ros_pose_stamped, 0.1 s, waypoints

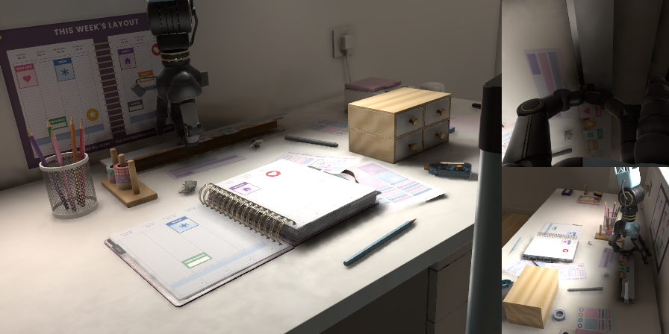R 720 -277 37, 4 -2 -100, 92 -40 4, 0, tips 0 -13 157, 30 114 166, 0 8 159, -30 106 170. Base. Camera -101 385 361, 65 -68 -36, -74 -66 -9
pose: {position: {x: 0.7201, y: -0.2773, z: 0.0366}, orientation: {x: 0.836, y: 0.549, z: 0.011, w: 0.017}}
gripper: {position: 0.0000}
thumb: {thumb_x: 0.0000, thumb_y: -0.0126, thumb_z: 0.1573}
index: {index_x: 0.0303, index_y: 0.1137, index_z: 0.1663}
middle: {middle_x: 0.0000, middle_y: 0.0075, middle_z: 0.1590}
ring: {ring_x: -0.0303, ring_y: 0.1064, ring_z: 0.1700}
base: {forward: 0.0000, left: 0.0000, turn_left: 0.000}

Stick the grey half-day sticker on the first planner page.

pose: {position: {x: 0.7202, y: -0.2765, z: 0.0362}, orientation: {x: 0.836, y: 0.548, z: 0.009, w: 0.014}}
thumb: {thumb_x: 0.0000, thumb_y: -0.0107, thumb_z: 0.1563}
index: {index_x: 0.0303, index_y: 0.1142, index_z: 0.1660}
middle: {middle_x: 0.0000, middle_y: 0.0061, middle_z: 0.1585}
ring: {ring_x: -0.0303, ring_y: 0.1054, ring_z: 0.1707}
base: {forward: 0.0007, left: 0.0000, turn_left: 0.000}
